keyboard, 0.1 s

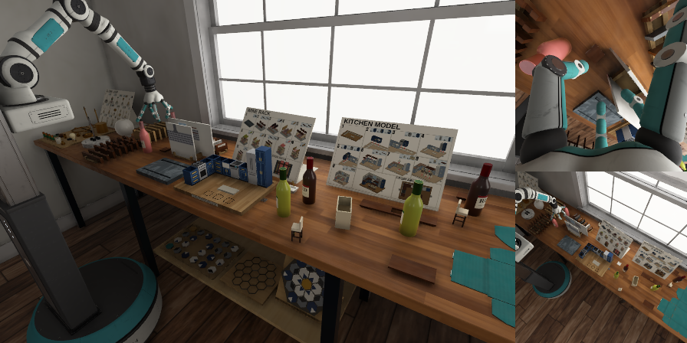R -592 401 1570, 6 100 6, 76 -1 -65, 72, tips 0 -44 147, 113 -37 129, 26 35 147, -26 36 147, -111 -36 131. Base. Camera 614, -3 45 89, 100 6 0

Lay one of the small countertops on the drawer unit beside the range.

> f2
